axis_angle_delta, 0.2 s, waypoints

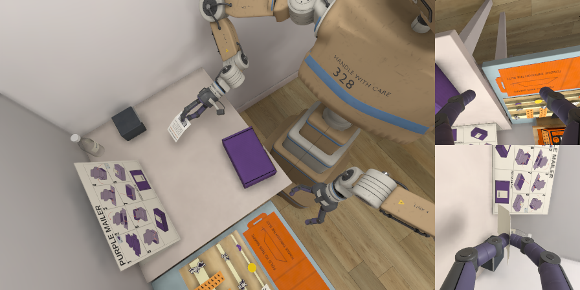R 465 -420 182, 90 -23 -37, 36 -9 93, 0, tips 0 -4 145, 0 8 146. L 419 98 94, 46 -19 -86, 40 92 1, 90, tips 0 54 146, 0 -53 147. Base. Camera 627 -23 971, -20 -28 -94, -68 73 -7

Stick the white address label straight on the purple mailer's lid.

right position: 0.0 -0.1 0.0; rotation: 0.80 -0.24 0.55 0.1; gripper: 0.0; thumb: 0.0 1.1 -0.6; index: 0.0 -1.8 -0.9
left position: 0.0 0.0 0.0; gripper: 9.1; thumb: 0.0 -0.2 0.0; index: 0.0 0.0 0.0
base: -0.7 1.2 -3.3
